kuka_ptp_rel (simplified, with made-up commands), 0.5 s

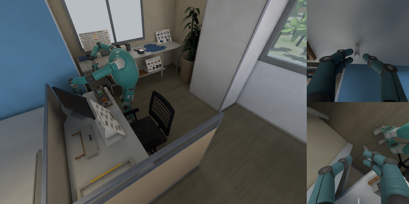R joints 80 77 -80 129 -96 75 100, 352 -239 891, 1 0 -100, -87 50 -1, 25, tips 0 -22 146, 12 21 146, -12 20 146. L joints 82 39 -79 62 -85 65 51, 584 130 817, 4 -20 -98, 97 24 -1, 22, tips 0 20 145, 12 -19 147, -12 -19 146. Torso joints 477. Base. Camera 40 1669 1815, -21 -72 -66, -95 30 -3

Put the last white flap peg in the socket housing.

R: PTP_REL {A1 -0.01, A2 -0.02, A3 -0.01, A4 -0.07, A5 0.02, A6 -0.01, A7 -0.05}
R: GRIP(24.4)
L: PTP_REL {A1 -0.16, A2 -0.14, A3 -0.05, A4 -0.22, A5 -0.03, A6 -0.15, A7 -0.14}
L: GRIP(12.9)
L: SET_thumb({thumb_x 0.0, thumb_y -5.2, thumb_z 0.1})
L: SET_index({index_x 0.0, index_y 5.1, index_z 0.0})
L: SET_middle({middle_x 0.0, middle_y 4.1, middle_z 0.0})
